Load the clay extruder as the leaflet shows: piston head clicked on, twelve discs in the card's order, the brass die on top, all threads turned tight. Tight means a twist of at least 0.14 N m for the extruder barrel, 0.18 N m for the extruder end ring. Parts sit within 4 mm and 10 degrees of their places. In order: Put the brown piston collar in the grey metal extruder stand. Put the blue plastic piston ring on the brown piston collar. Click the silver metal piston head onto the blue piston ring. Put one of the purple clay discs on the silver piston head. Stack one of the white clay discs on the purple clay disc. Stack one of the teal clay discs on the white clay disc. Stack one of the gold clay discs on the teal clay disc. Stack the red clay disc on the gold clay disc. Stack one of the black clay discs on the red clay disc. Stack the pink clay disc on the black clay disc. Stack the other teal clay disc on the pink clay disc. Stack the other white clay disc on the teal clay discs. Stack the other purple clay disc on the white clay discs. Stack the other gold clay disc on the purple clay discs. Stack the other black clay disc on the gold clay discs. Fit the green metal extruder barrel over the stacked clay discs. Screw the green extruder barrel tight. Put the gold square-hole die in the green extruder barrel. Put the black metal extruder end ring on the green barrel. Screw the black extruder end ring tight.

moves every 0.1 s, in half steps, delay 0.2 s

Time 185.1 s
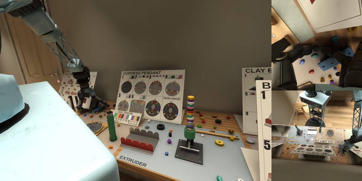C516 R410590463502600507586495550021t500476658i530624658m500521660r470625657e405443372

Rt500503500m500495500
Rt500503500m500495500
Rt500504500m500495500
Rt500500499i500501499m500498499r500499501
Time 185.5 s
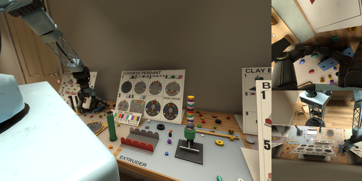C516 R410590463502600507586495550013t500479658i530624658m500515660r470625657e405443372

Rt500501499i500498502m500497498r500496504
Ri500496503r500494505
Rt500501499i500495504
R502494499r500497503
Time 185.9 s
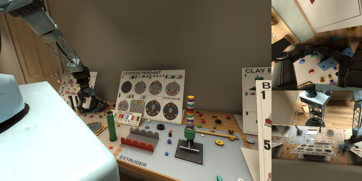C516 R410590463502600507586495550012t500479658i530622659m500515660r470623659e405443372

R503482497
R508466488t500502499i500502498m500497499r500501499
R520454465500496500500
R537448441500494500500i500503498r500499501
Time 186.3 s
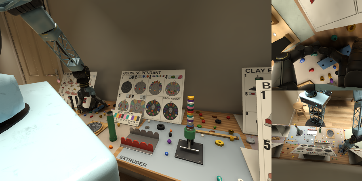C516 R410588462502600507586495550012t500479658i530614666m500515660r470617664e405441372

R552446418500492500500r500497502
R562448402498490501500
R569448396497488500500r500499500
R575450396497488500500r500498501e548408455
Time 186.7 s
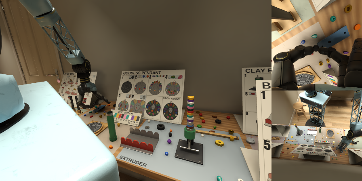C516 R418578449501600508584495554012t500479658i530615666m500515660r470615665e409426366

R575450396497488500500r500497502
R579452398497488500500
R584452401497488500500
R587454402497488500500
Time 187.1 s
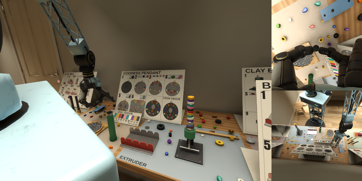C516 R434567427500600508579495561012t500479658i530616665m500515660r470612667e420406357

R588454403497488500500
R591454406497488500500
R592454410499488498500
R596456412497488500500
